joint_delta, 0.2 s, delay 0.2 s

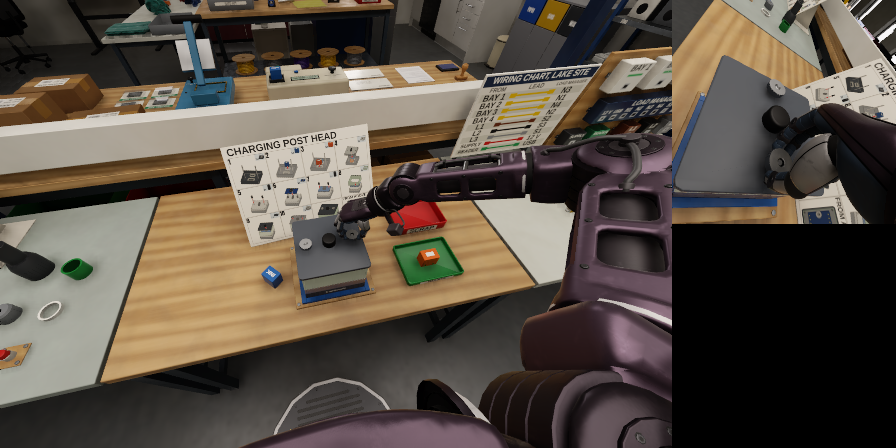R joints 97 54 -121 109 95 -29 -15, 461 -133 160, -1 -1 -100, 46 89 -1, 23, tips 13 21 104, 20 55 105, 5 58 105, -9 34 51, -18 33 46. Torso joints 734. Base. Head -13 52. Camera 125 -18 648, 61 -14 -78, -22 -98 0

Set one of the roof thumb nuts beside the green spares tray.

R534589506569505460482485t501511497i499493498m500494498r500501498l500501498 B500500500
